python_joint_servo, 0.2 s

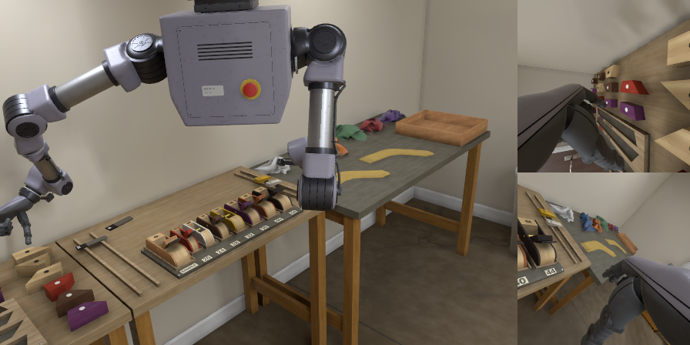R joints -29 -4 127 158 57 -161, 331 -195 1021, 7 -13 -99, 94 -32 11, 96, tips 15 -12 123, 26 105 124, 5 106 125, -16 106 122, -40 102 103. L joints -53 64 84 38 -80 102, -20 717 1019, -63 -16 -76, 27 -96 -1, 60, tips 15 4 124, 25 -98 126, 5 -44 74, -11 -40 66, -27 -38 59. Torso joints 787. Base. Camera -1124 -195 1698, 91 12 -39, 10 -99 -6
right.servo_j([-0.513, -0.070, 2.211, 2.754, 1.001, -2.804])
right.gripper.move(0.096)
right.move_thumb(0.015, -0.012, 0.123)
right.move_index(0.026, 0.105, 0.124)
right.move_middle(0.005, 0.106, 0.125)
right.move_ring(-0.016, 0.106, 0.122)
right.move_little(-0.040, 0.102, 0.103)
left.servo_j([-0.927, 1.120, 1.465, 0.661, -1.404, 1.786])
left.gripper.move(0.060)
left.move_thumb(0.015, 0.004, 0.124)
left.move_index(0.025, -0.098, 0.126)
left.move_middle(0.005, -0.044, 0.074)
left.move_ring(-0.011, -0.040, 0.066)
left.move_little(-0.027, -0.038, 0.059)
torso.move(0.787)
base.move(0.000, 0.000, 0.000)

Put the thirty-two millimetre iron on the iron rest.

right.servo_j([-0.513, -0.069, 2.212, 2.755, 1.002, -2.803])
left.servo_j([-0.829, 1.053, 1.524, 0.521, -1.439, 1.788])
left.gripper.move(0.046)
left.move_thumb(0.015, -0.007, 0.119)
left.move_index(0.024, -0.089, 0.124)
left.move_ring(-0.011, -0.041, 0.066)
